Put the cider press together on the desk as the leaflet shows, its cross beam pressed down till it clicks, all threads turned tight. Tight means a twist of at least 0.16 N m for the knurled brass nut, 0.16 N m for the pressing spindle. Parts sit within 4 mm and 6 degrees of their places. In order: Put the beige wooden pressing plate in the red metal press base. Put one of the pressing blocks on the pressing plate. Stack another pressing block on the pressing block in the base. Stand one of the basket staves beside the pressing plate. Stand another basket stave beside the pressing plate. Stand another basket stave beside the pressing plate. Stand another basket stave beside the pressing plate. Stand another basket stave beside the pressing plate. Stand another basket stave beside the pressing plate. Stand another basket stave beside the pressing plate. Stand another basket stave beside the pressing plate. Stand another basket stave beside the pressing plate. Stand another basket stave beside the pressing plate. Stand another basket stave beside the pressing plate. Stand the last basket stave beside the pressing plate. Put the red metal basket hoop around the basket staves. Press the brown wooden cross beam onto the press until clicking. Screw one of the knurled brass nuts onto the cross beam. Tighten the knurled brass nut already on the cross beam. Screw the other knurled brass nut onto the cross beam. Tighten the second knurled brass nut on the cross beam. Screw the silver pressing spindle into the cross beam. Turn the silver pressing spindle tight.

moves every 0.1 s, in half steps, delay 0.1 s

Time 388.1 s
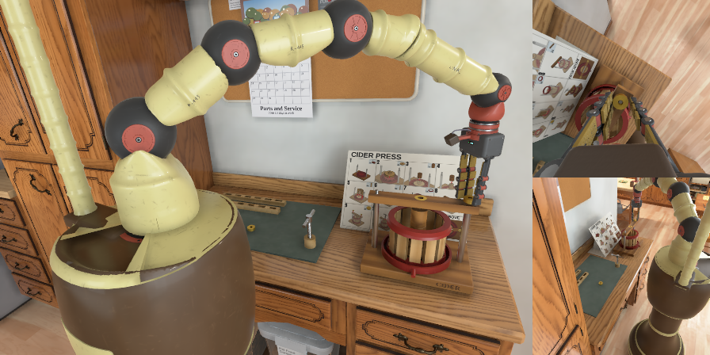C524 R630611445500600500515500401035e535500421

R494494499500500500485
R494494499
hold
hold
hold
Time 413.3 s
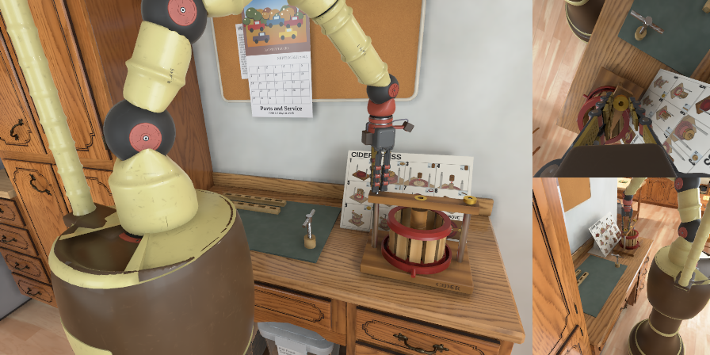C524 R575608471500600501489499599030e506469434

R497488495
hold
hold
hold
hold
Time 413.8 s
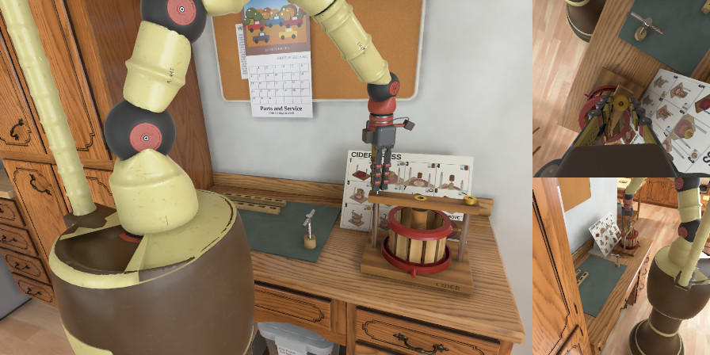C524 R575607471500600501489499599030e505468433

R498498501497500499500
R501500502
R500504500
R497506499
R496508498
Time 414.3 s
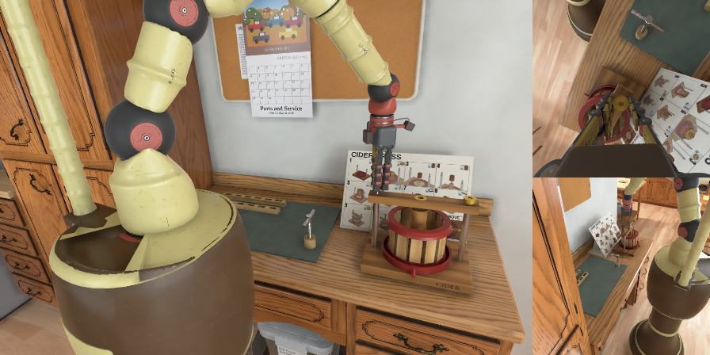C524 R575608471500600500489500599030e506469434

R497506499499500498500
R497496499500500500500
R497494499500500500500
R499492498
hold
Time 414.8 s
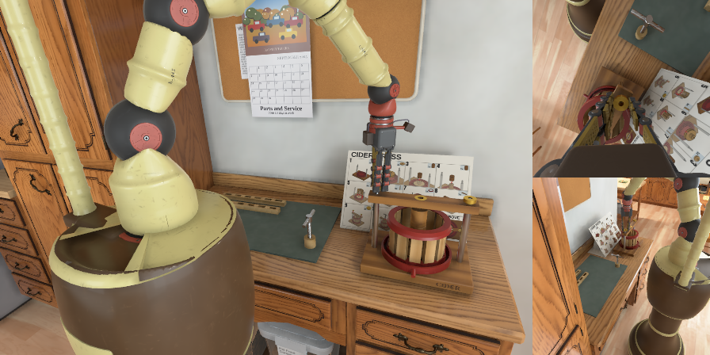C524 R575609471500600500489500599030e506469434

hold
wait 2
R497500499
R497502499
R497502499499500498500
hold
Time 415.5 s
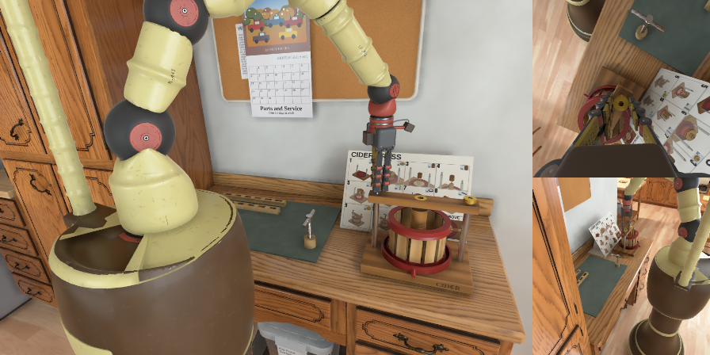C524 R575609471500600500489500599030e506469434

R498502497
hold
R497502499
hold
R498500497
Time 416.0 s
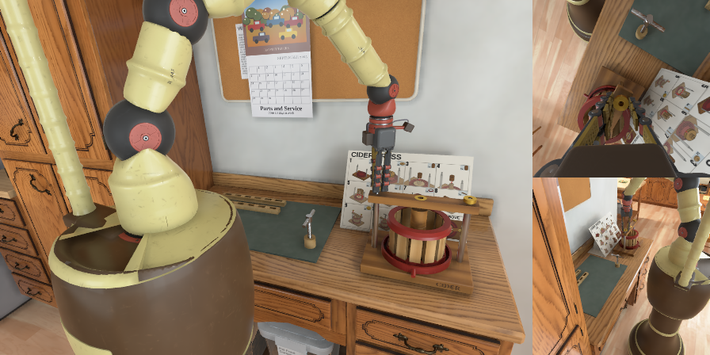C524 R575609471500600499489501599030e506469434

R498496497
R496496498
R496498498500500500500
R497500499
R497502499501500502500
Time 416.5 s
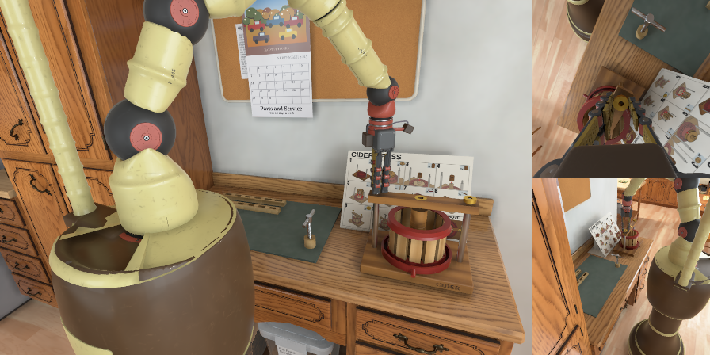C524 R575610471500600500489500599030e506470434

R497502499
R497504499
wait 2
R494504499
R494502499
hold
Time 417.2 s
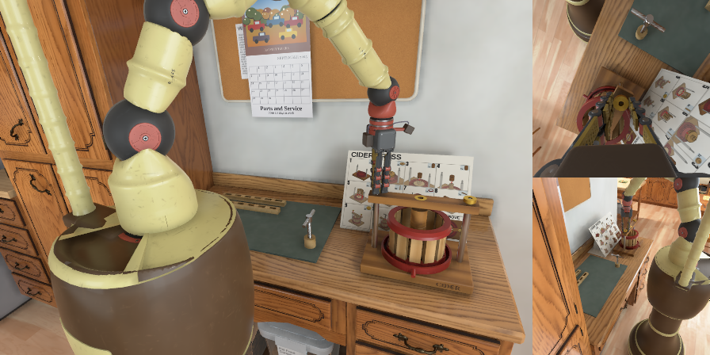C524 R575610471499600500489500599030e507470435

R497496499
hold
hold
hold
hold
R497496499499542498500
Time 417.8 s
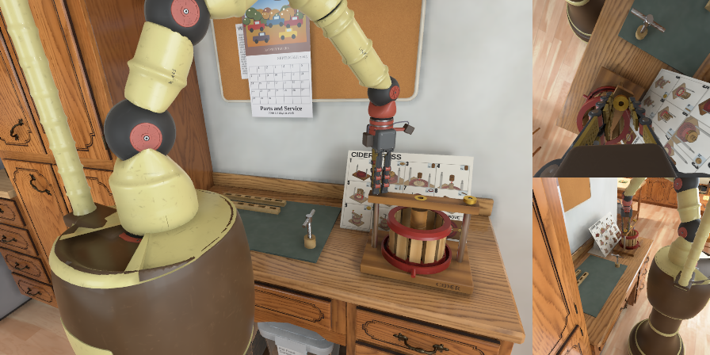C524 R575610471499600500489500599030e507470435

R497496499499582498500
R497496499499600498500
R497496499499600498500
R497496499500600500500
R499496498500602500500
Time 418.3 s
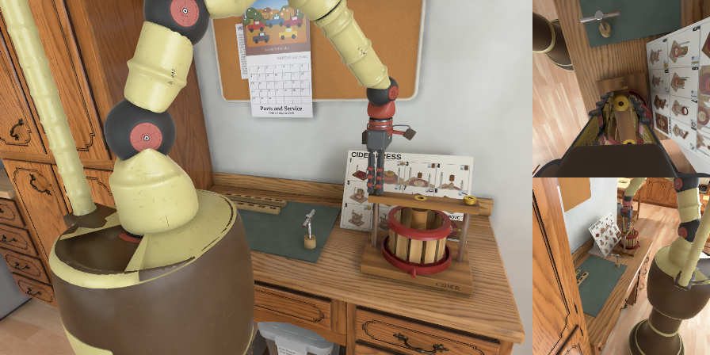C524 R575610471501600500560500580030e506470434

R499496498498602501500
R499496498498600501500
R499496498500600500500
R499496498500602500500
R497496499498602501500
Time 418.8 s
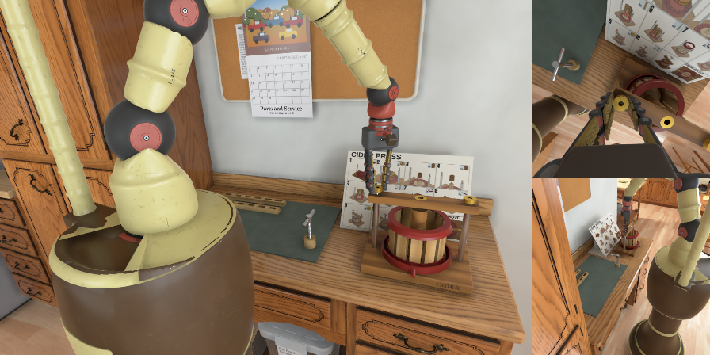C524 R575610471501600500600499500030e506470434

R496496498498600501500
R496496498500600500500
R496496498500602500500
R496496498500602500500
R496496498500594500500
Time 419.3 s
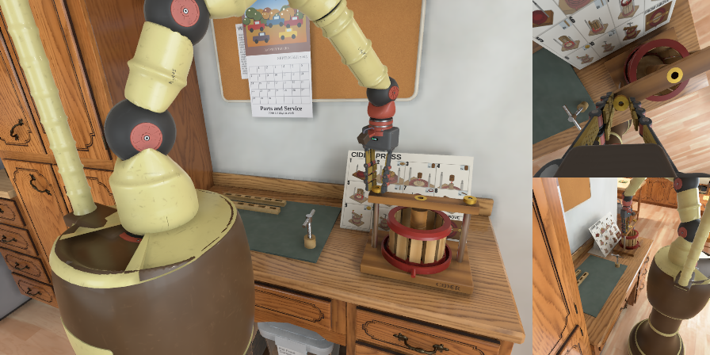C524 R575610471500600500560500420030e506470434

R496496498500560500500
hold
R496494498500504500500
hold
hold
R496496498500500500510
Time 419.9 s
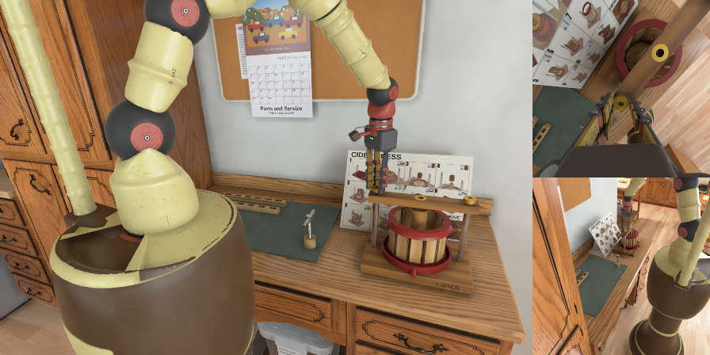C524 R575611471501600500528500404030e506470434

R496496498500500500505
hold
hold
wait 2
R498496501
R497496507
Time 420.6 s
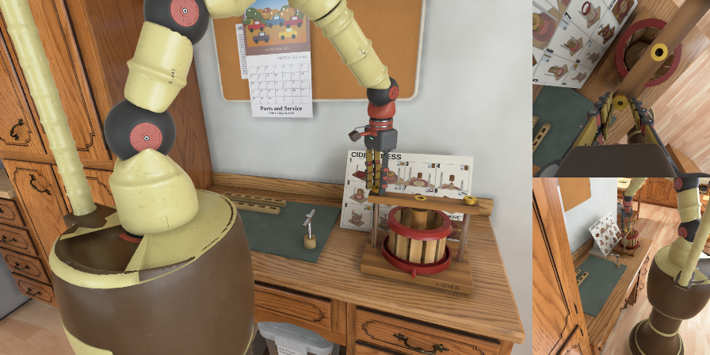C524 R575610471500600500528500404035e506470434

R491496508
R471496500
R452496488
R460496483
R486496483
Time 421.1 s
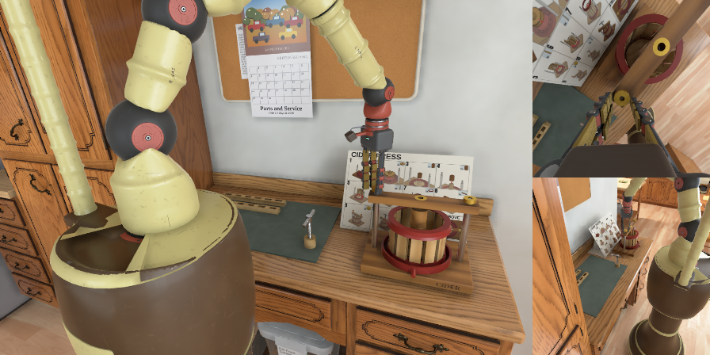C524 R571611471501600500528500404035e504468434

R525498494
R550500508
R564500514
R558498513
R533496514
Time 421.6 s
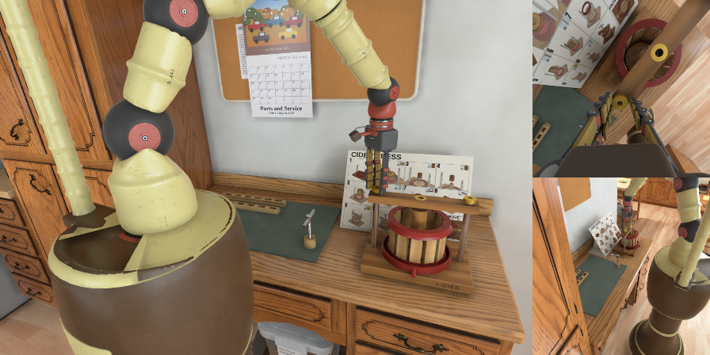C524 R577610471500600500528500404035e508471434

R501496513
R467496504
R445494492
R437496483
R440496484
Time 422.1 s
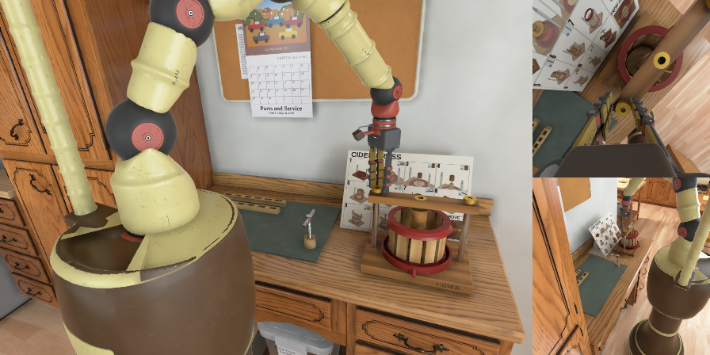C524 R578611473501600500528500404036e507470435

R463496483
R492498484
R526500493
R549498506
R560498512
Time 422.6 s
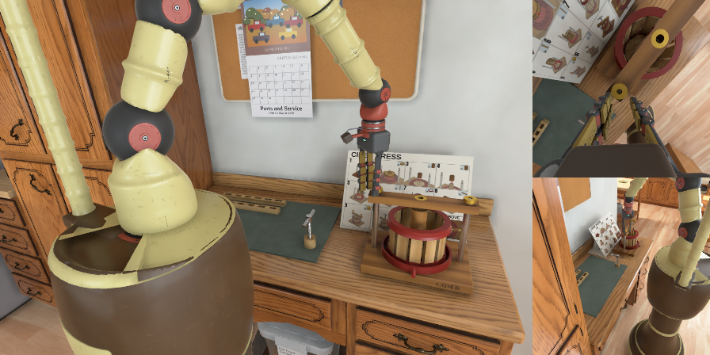C524 R570611469501600500528500404036e504468433

R558498513
R533496514
R504496514
R468494506
R445494492
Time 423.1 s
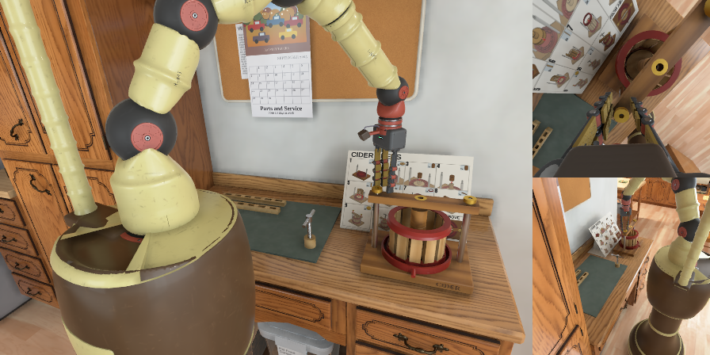C524 R581611473500600500528500404035e510473436

R436496482
R437496483
R463496483
R494498483
R528500492
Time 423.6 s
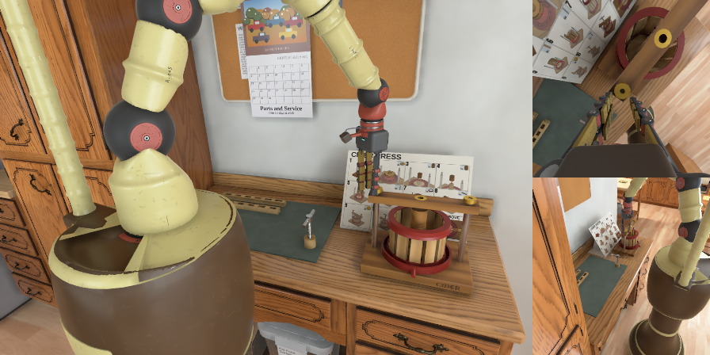C524 R568611470501600500528500404035e503467434

R549498506
R561498513
R556498514
R531498516
R501496513
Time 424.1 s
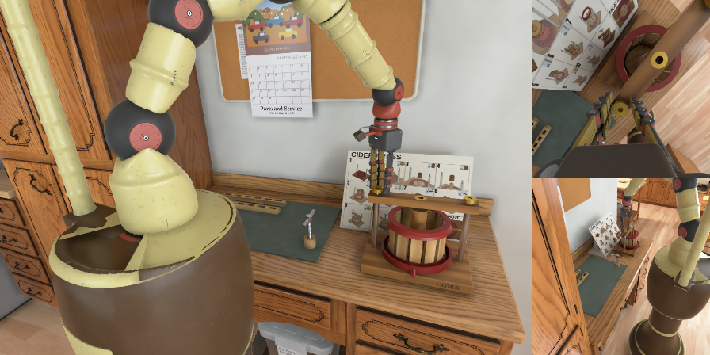C524 R580611472500600500528500404035e509473435

R469494503
R447492491
R435496485
R437498483
R463498483
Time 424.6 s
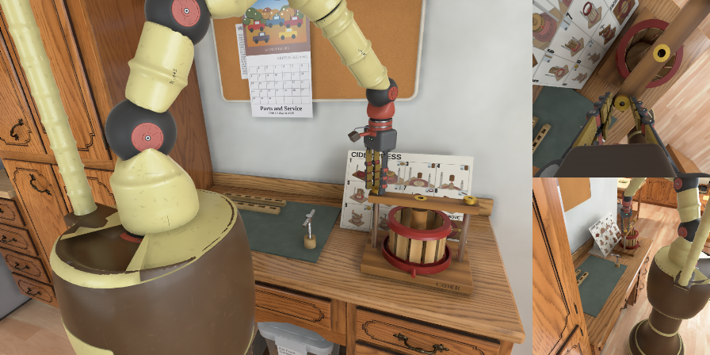C524 R573611471501600500528500404035e505469435

R494498483
R527498494
R549498506
R561498513
R556498514
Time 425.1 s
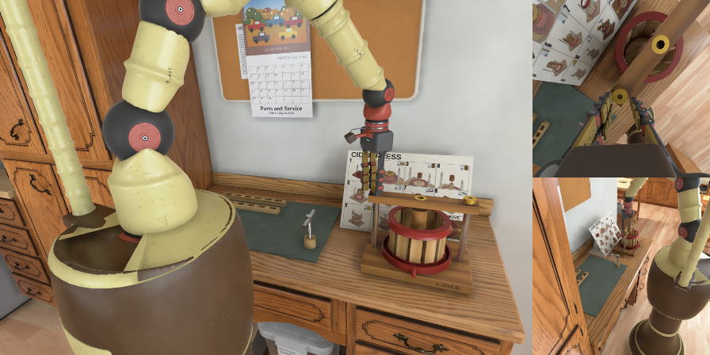C524 R573611470500600500528500404035e506470434

R533496514
R504496514
R467494504
R445494492
R436496482
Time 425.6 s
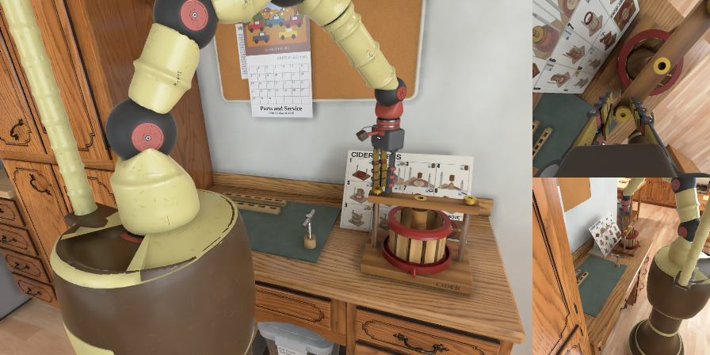C524 R580611473500600500528500404035e509473436

R437496483
R463496483
R495498482
R529500493
R549498506
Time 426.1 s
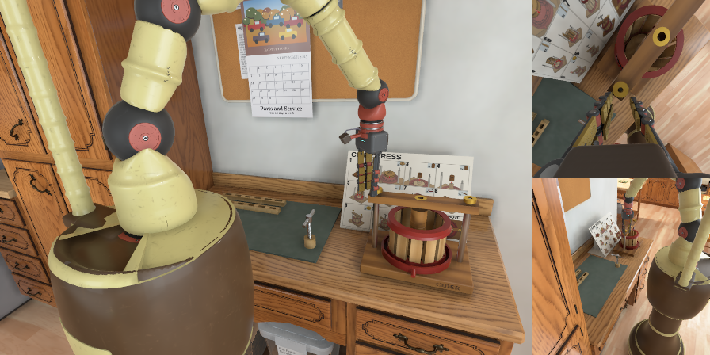C524 R569611469501600500528500404035e503467433

R561498513
R557498511
R537498505
hold
hold
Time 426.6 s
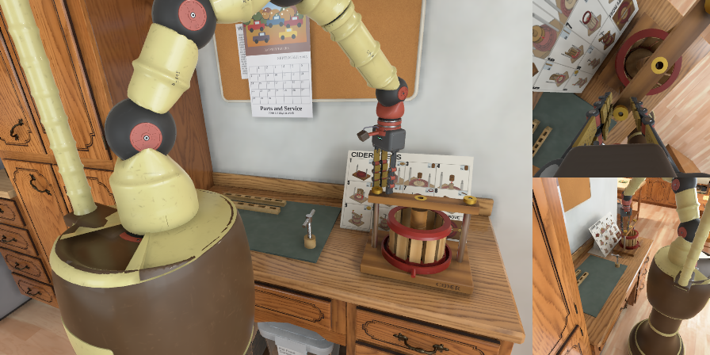C524 R581611472499600500528500404036e510474435

hold
R492496505
R486496511
R468496506
R450496492
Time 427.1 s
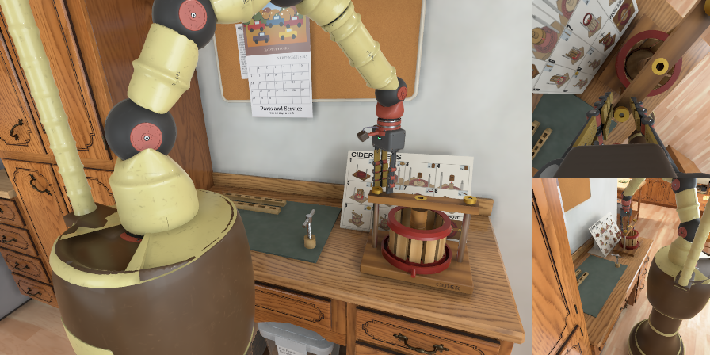C524 R581611473500600500528500404035e510473436

R437496483
R436496482
R460496483
R494496483
R529498493
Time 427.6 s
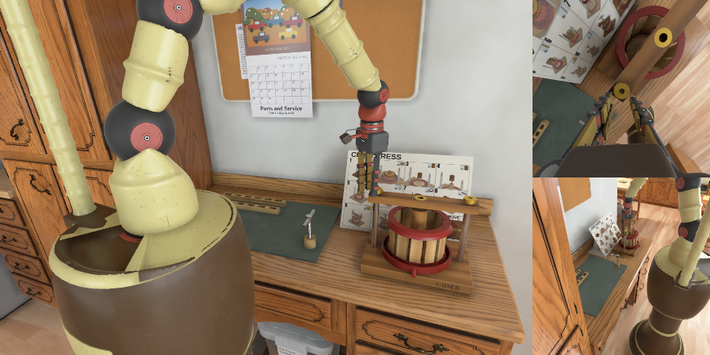C524 R568611470501600500528500404035e503467434

R550500508
R561500513
R558498513
R533496514
R503496512
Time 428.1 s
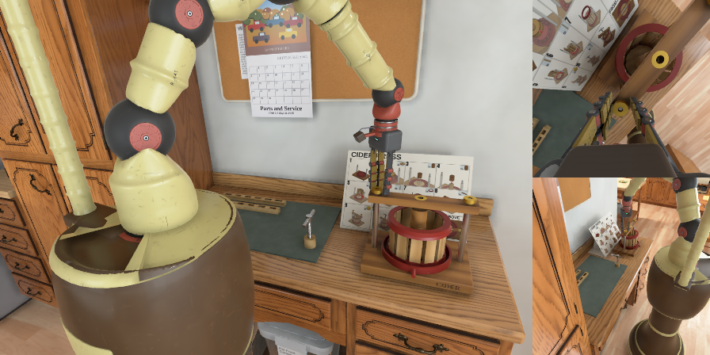C524 R580612472500600500528500404035e510473435

R469494501
R453494485
R461494484
hold
R499498498
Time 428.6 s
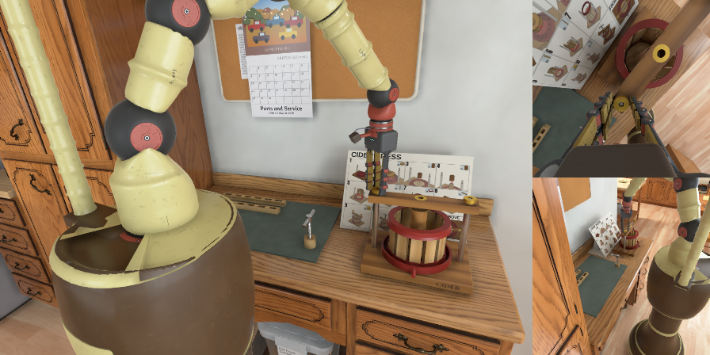C524 R575611471501600500528500404035e507470435

hold
hold
hold
hold
R494494499
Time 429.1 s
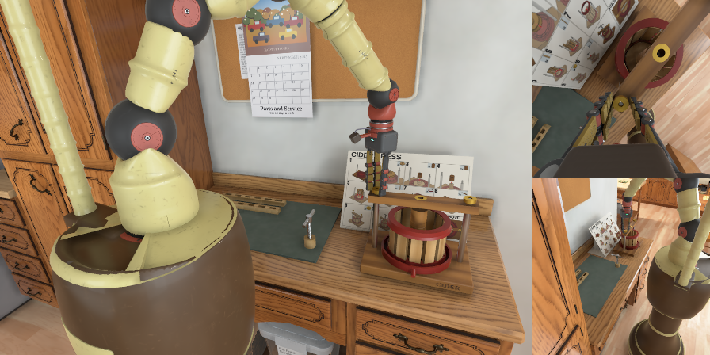C524 R575612471500600500528500404035e507471435

hold
hold
hold
R497496499500500500485
hold
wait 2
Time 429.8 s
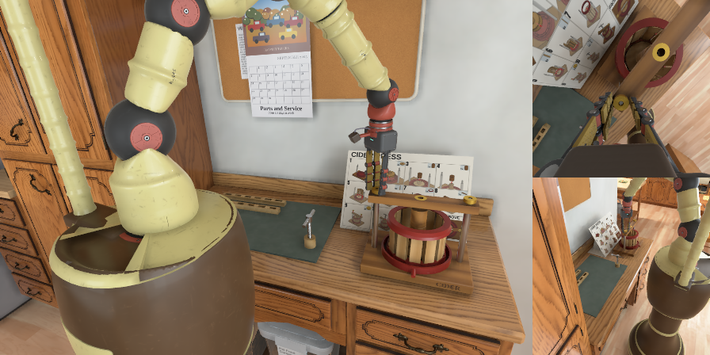C524 R575612471500600500528500404034e507470435

hold
hold
hold
hold
R497496499500522500500
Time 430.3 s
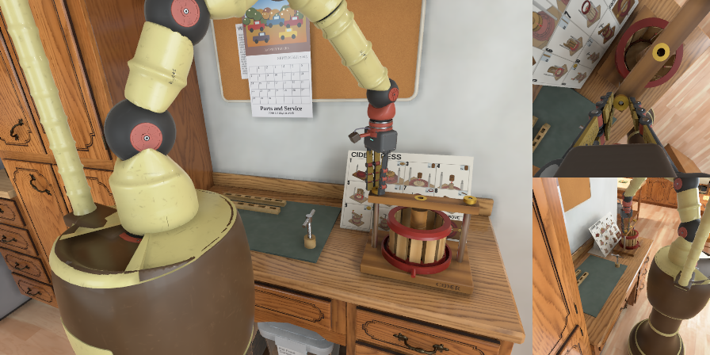C524 R575611471500600500528500404030e507470435

R497496499500560500500
R497496499500586500500
R497496499500596500500
R497496499500598500500
R497496499500598500500
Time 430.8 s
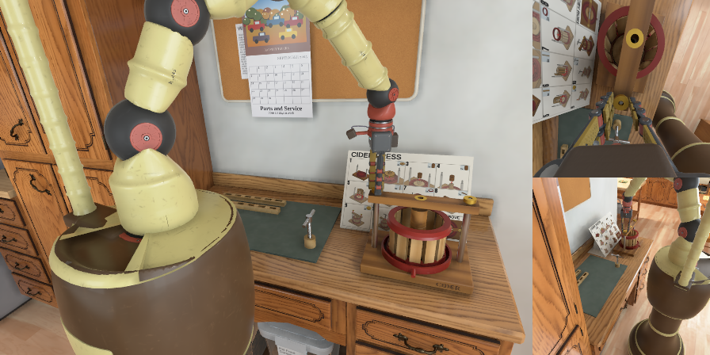C524 R575612471500600500474500403030e507470435

R497496499500598500500
R496496498500598500500
R498496497498598501500
R498496497498598501500
R498496497498596501500
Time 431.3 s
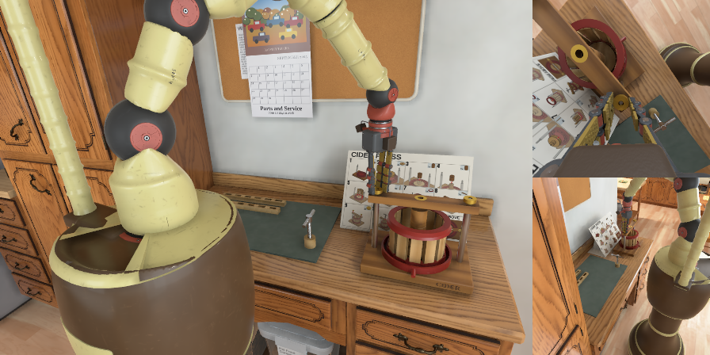C524 R575612471500600500408501460030e507470434

R498496497498596501500
R498496497498598501500
R498496497498598501500
R496496498500576500500
R496496498500538500500
